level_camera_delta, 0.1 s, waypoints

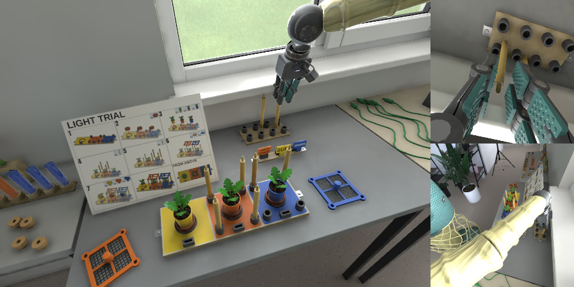R 200 359 638, -6 97 25, -97 0 -24, 20. Base. Camera 517, -5 66 75, 100 8 0

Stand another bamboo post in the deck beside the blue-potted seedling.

R500503500501501500500 B500500500
